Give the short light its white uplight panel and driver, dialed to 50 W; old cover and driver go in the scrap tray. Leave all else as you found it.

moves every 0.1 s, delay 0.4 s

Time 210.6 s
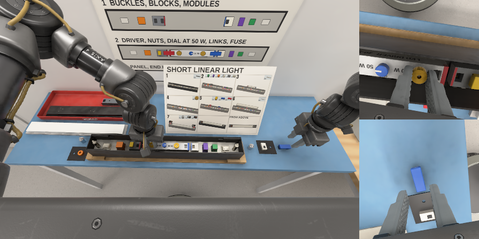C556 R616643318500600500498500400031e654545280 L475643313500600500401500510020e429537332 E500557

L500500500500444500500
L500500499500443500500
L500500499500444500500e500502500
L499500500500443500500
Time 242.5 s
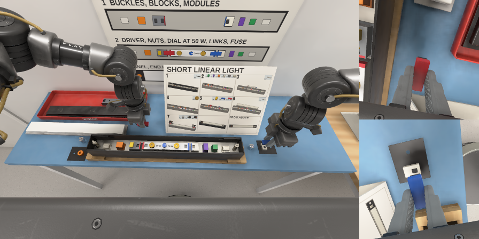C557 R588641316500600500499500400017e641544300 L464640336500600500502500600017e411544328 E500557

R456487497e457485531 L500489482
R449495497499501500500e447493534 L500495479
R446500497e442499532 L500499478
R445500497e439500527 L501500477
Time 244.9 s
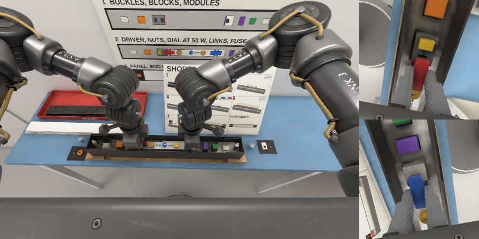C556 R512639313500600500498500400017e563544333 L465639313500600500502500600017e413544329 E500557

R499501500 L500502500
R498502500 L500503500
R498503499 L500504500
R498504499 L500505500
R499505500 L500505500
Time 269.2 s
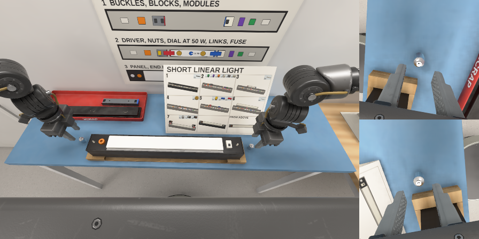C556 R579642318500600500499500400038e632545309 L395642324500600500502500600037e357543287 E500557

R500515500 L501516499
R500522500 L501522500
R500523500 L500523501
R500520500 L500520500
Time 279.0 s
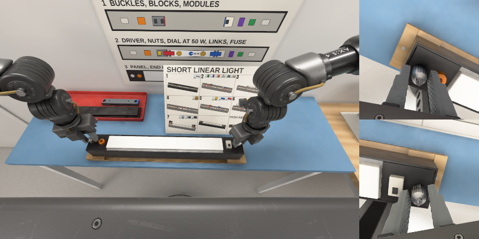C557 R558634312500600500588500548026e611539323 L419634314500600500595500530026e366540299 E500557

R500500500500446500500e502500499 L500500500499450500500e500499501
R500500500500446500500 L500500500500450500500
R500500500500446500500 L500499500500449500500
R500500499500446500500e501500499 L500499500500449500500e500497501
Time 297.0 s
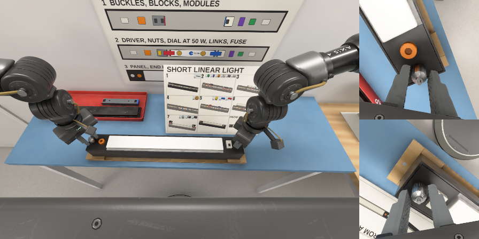C557 R558634312500600500443500418027e611536323 L419634314499600500444500417026e367539300 E500557

R500500500501447500500 L500500499500451500500e500497500
R500500500501446500500 L500500499500450500500
R500500499500447500500 L501499500501451500500
R501500500500447500500e500502499 L501500500500451500500
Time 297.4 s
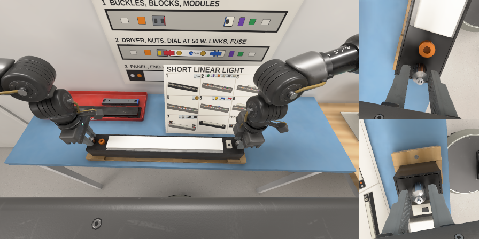C556 R558634312500600500517500401027e611537323 L419634314500600500513500401026e367539300 E500557

R501499500500447500500 L500500500500450500500
R500500500500446500500 L500500500500450500500e500499500
R500500500500446500500 L500499500500450500500
R500500500500447500500e499498501 L500500500500451500500
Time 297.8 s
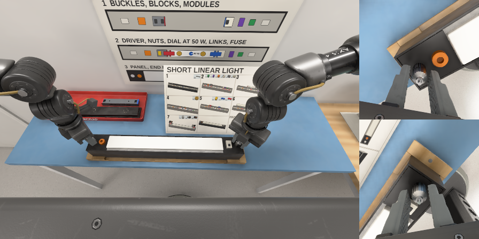C556 R558634312500600500586500449027e611538323 L419634314500600500580500440026e367540299 E500557

R500500500500448500500 L500500499500451500500
R500500500500447500500 L500500500500450500500
R500500499500447500500 L500500500500451500500
R500499500500446500500 L500500500500450500500e502497501
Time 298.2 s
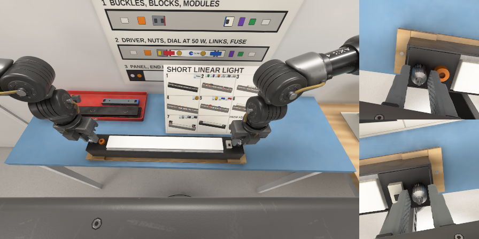C556 R558634312500600500599500515027e611539323 L419634314500600500600500500026e366539299 E500557

R500500500500446501500 L500500500500450500500
R500500500500447501500e500498499 L500499500499450500500
R500500500500447500500 L500499500499451500500
R500499500500447500500 L500500500500451500500
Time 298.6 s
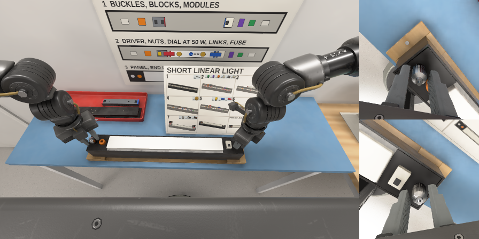C556 R558635312501600500561500579027e611540323 L419635314501600500576499565026e366541299 E500557

R500500500500447500500 L500500500500451500500
R500500500500451500484 L500500500500454500484
R500500500500471500500 L500500500500473500500
R500500500500496500500 L500500499500497500500e502496501
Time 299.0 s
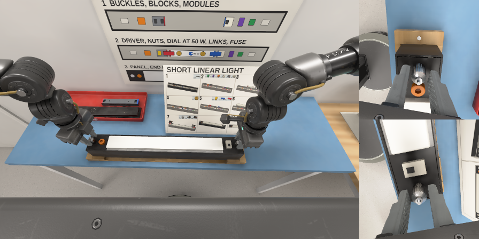C556 R558634312500600500487500599027e611539323 L419634314501600500513500599026e366540299 E500557

R500500500500523500500 L500500500500522500500
R500500500500543500500e500497500 L500500500500540501500
R500500500500552500500 L500500500500549500500
R500500500500554500500 L500500500500550500500
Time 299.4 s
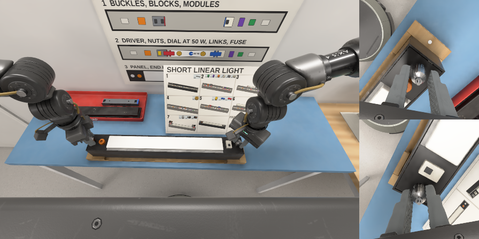C556 R558634312500600500431500572019e612541323 L419635314501600500455500590026e366541299 E500557

R500500500500554500500e497496501 L500500500500549500500
R500500500500553500500 L500500500500550500500
R500500500500553500500 L500500500500550500500
R500500500500554500500 L500500500500550500500
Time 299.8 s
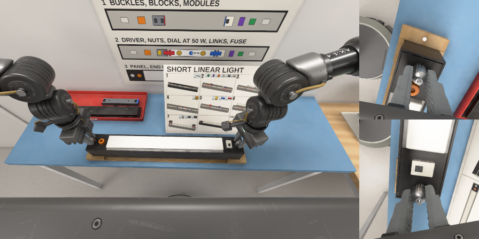C556 R558634312500600500475500597019e612539323 L419634314500600500502500600018e366539299 E500557

R500500500500553500500 L500499500500549500500e500498500
R500500500500553500500 L500499500500550500500
R500500499500553500500e497495501 L500499500500550500500
R500500499500554500500 L500499500500549500500
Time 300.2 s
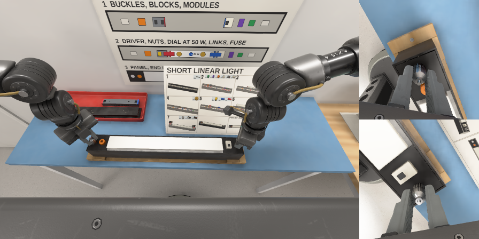C556 R558635312500600500550500586019e611540323 L419635314500600500568500574018e366541299 E500557

R500500499500554500500 L500499500500549500500
R500500499500554500500 L500499500500550500500e500499500
R500499499500553500500 L500499500500550500500
R500499499500553500500 L500499500500550500500e499496500
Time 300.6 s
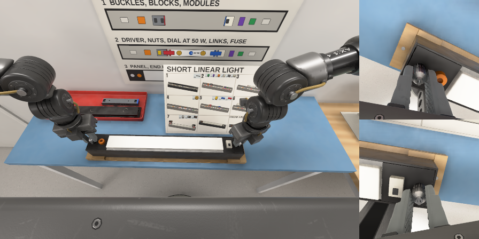C557 R558634312500600500596500527019e611538323 L419634314500600499599500511018e366540299 E500557

R500499500500553500500 L500499500500550500500
R499499500500553500500e498496501 L500499500500549500500
R499499500500553500500 L500499500500549499500
R499499500500553500500 L500499500500550499500
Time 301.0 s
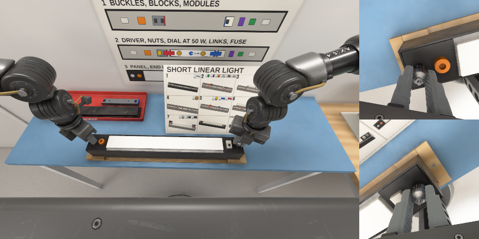C557 R558634312500600500588500452019e611538323 L419634314500600500582500443018e367540300 E500557

R499499500500553500500 L500499500500549500500e500498500
R499499500500554500500e500497500 L500499500500550500500
R499499500500553500500 L500499500500550500500
R499499500500553500500e499496501 L500499500500550500500
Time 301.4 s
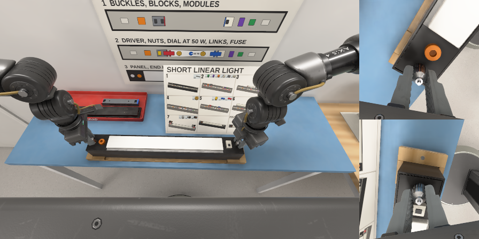C556 R558635312500600500529500404019e610537323 L419635314500600500524500403018e367540300 E500557

R499499500500554501500 L500499500500550500500
R499499500500550500500 L500499500500545500500
R500499500500532500500 L500499500500529500500
hold
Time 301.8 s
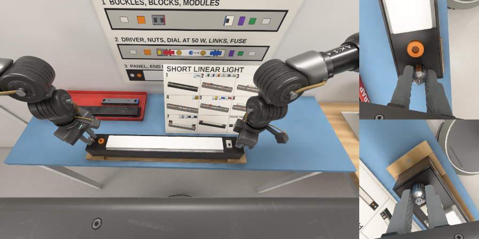C557 R558634312500600500445500416019e610536323 L419634314500600500445500416018e366539299 E500557

L500499500500502500500
hold
hold
R500500500500497500515 L500499500500497500514
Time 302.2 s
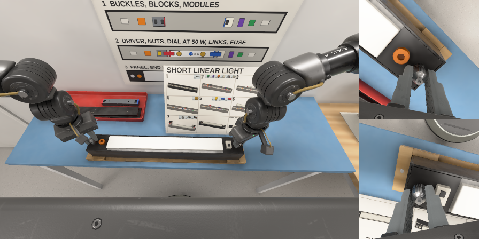C557 R558635312500600500409500458019e610537323 L419635314500600500411500454018e366541299 E500557

R500500500500491500508 L500500500500492500508
R500500500500475500500e500499500 L500500500500476500500e502497501
R500500500500458501500 L500500500500460500500
R500500500500448500500 L500499500500452500500
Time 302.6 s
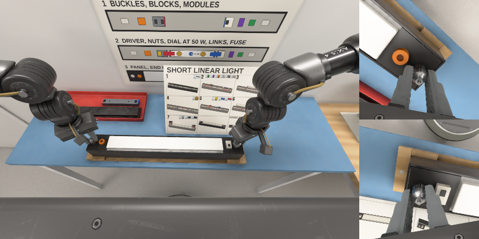C556 R558635312500600500409500459019e610537323 L419635314500600500411500455018e366541299 E500557

R500500499500446500500e501501500 L500500499500450500500
R500500499500446500500 L500500499500450500500
R500500500500447500500e500499500 L500500499500450500500e501498501
R500500500500447500500 L500500500500451500500
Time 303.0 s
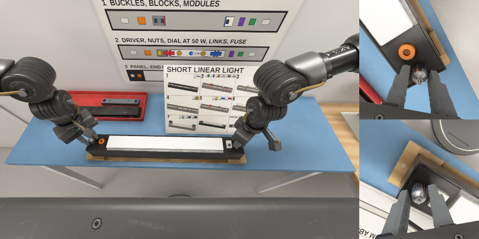C557 R558634312500600500435500424027e611537323 L419634314500600500436500423026e367539300 E500557

R500500500500447500500 L500500500500451500500
R500500500500447500500 L500500500500450500500
R500500500500447500500e500500500 L500500500500450500500e499499500
R500500500500446500500 L500500500500450500500
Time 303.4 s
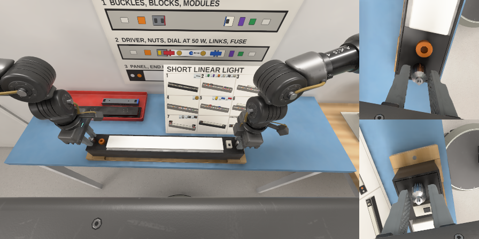C556 R558634312500600500507500400027e611537323 L419634314500600500504500400026e367539300 E500557

R500500500500446500500 L500500500500451500500
R500500500500447500500 L500500499500450500500e500498500
R501500500500446500500 L500500499500450500500
R500500500500447501500e501499499 L501499500500451500500
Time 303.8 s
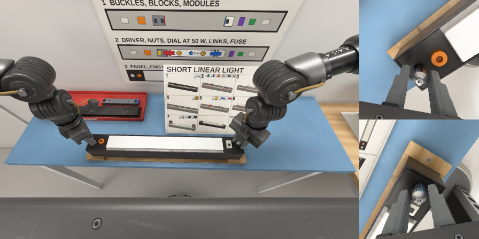C556 R558634312500600499575499434027e611538323 L419634314500600500569500428026e367540299 E500557

R500500500500447501500 L500500500500451500500
R500499500500447500500 L500499500500450500500
R500499499500447500500 L500500500500450500500e502499501
R500500499500446500500 L500500500500450500500
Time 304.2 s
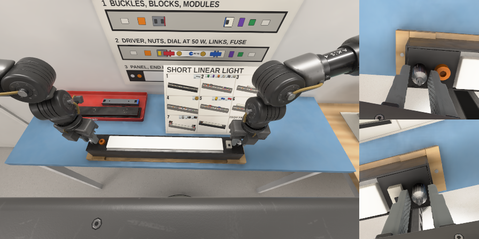C556 R558635312501600500600499506027e611539323 L419635314500600500600500492026e367540299 E500557

R500500500500446500500e502501500 L500500500500450500500
R500500500500447500500 L500500500500451500500
R500500500500450500484e501499500 L500500500500454500484e500497501
R500500500500470500500 L500499500500473500500
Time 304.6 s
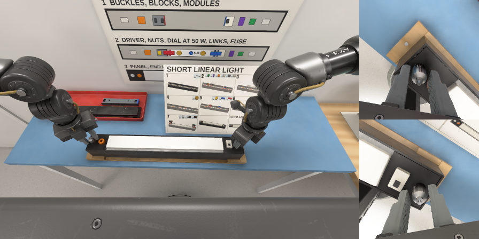C556 R558634312500600500567500574027e611539323 L419634314500600500580500560026e366540299 E500557

R500500500500496500500 L500499500500495500500
R500500500500524501500 L500500500500511500500
R500500500500544501500 L500500500500519500500
R500500500500554500500e500499500 L500500500500522500500
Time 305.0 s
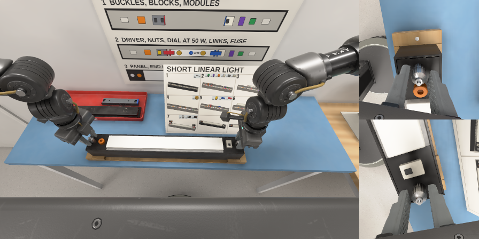C557 R558634312501600500501500600027e611540323 L419634314500600500526500597026e366540299 E500557

R500500500500555500500 L500500500500523500500
R500500500500555500500e500498500 L500500500500523500500
R500500500500555500500 L500500500500523500500
R500500499500554500500e497496501 L500500500500522500500
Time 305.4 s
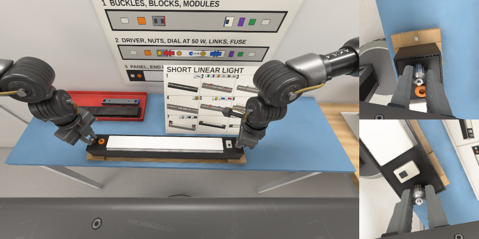C556 R558634312500600500540500592019e612540323 L419634314500600500542500591018e366539299 E500557

R500500499500555500500 L500500500500522500500
R500500499500555500500 L500500500500523500500
R500500499500555500500 L500500500500523500500
R500500499500555500500e500499500 L500500500500522500500
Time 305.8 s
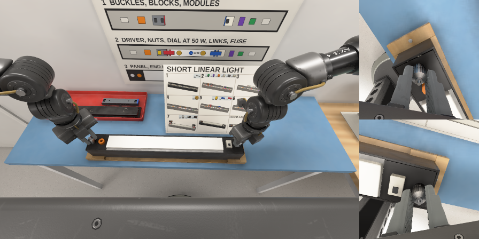C556 R558634312500600500594500535019e611539323 L419634314500600500569500572018e366539299 E500557

R500500499500555500500 L500500500500522500500
R499500499500555500500 L500500500500523500500
R499500500500553500500e499497500 L500500500500523500500e500497502
R499500500500547500500 L500500500500527500500
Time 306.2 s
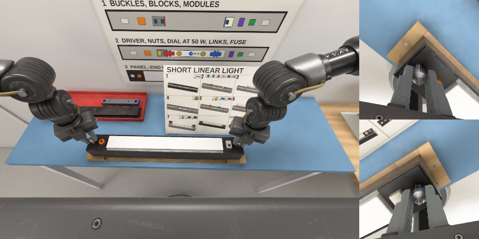C557 R558635312500600500591500458019e611539323 L419635314500600500589500546018e366540299 E500557

R499500500500539500500 L500500500500531500500
R499500500500535500500 L500500500500534500500
R499500500500535500500 L500500500500535500500
R499500500500535500500e498497501 L500500500500535500500
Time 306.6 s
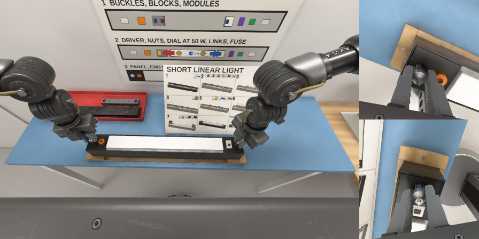C556 R558635312500600500535500406019e611538323 L419635314500600500599500514018e366540299 E500557

R500500500500535500500 L500500500500534500500
R500500500500535500500 L500500500500535500500
R500500500500533500500 L499500499500533500500e501498500
R500500500500521500500 L499500500500521500500
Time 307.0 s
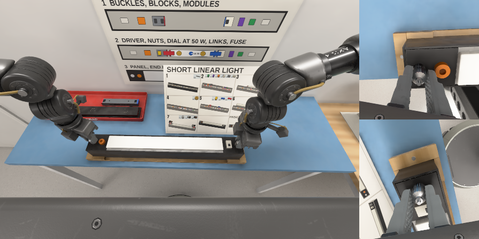C556 R558635312500600500485500401019e610538323 L419635314500600500594500466019e366540299 E500557

hold
L500500500500502500500
hold
hold
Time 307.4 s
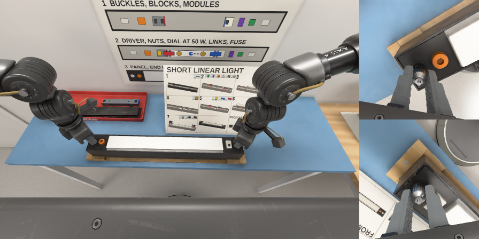C556 R558635312500600500442500419019e610537323 L419634314500600500569500427019e367540300 E500557

hold
hold
L500501500
hold
R500501500
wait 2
L500501500500512500500
L500501500500523500500
L500501500500519500500
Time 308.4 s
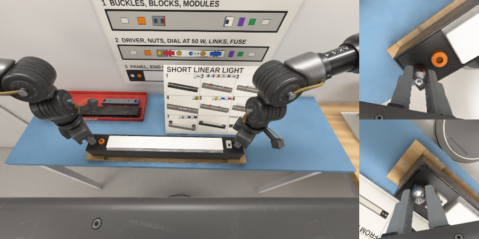C556 R558635312500600500439500420019e610537323 L419634314500600500566500425018e367539300 E500557

hold
hold
hold
R500501500500500500514 L499501500500501500515
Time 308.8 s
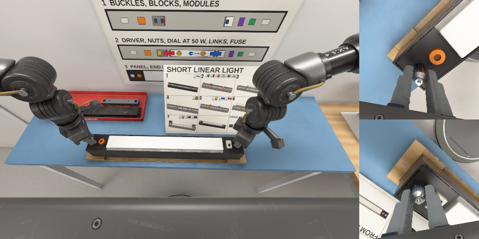C556 R558635312500600500439500420019e610537323 L419634314500600500551500414019e367540300 E500557

R500501500500500500509 L499501500500501500509
hold
L500500500500500500500
hold
hold
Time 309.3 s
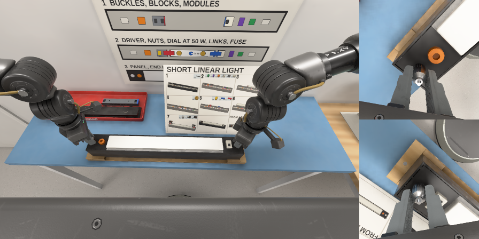C556 R558635312500600500439500420020e610537323 L419634314500600500548500413018e367540300 E500557

hold
hold
R500495500500498500500 L500496500500497500500
R500490500500496500500 L500490500500493500500
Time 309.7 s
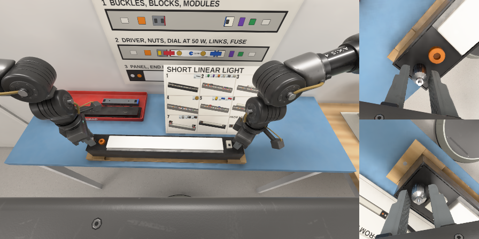C556 R558635312500600500439500420028e610537323 L419635314500600500548500412027e367540300 E500557

R500484499500494500500 L500483499500489500500
R501480499500491500500 L499478500500486500500
R504477500500488500500 L496476500500483500500
R508476501500487500540e512477489 L491477501500481500540e493483488
R515479501500486500540e518480485 L484481502500480500540
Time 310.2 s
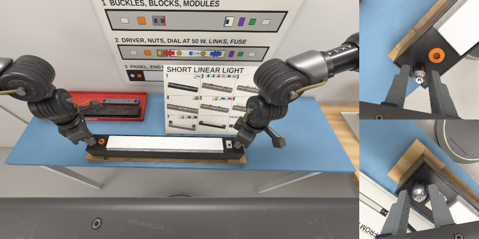C557 R558633312500600500442500419028e611536323 L419633314500600500552500415027e367539299 E500557

R523483501500485500540 L479484502500480500540e487487479
R528486501500485500540 L475487502500481500540e487488477
R530487501500485500528 L474488503500481500540
R530488502500485500500 L473489503500481500540
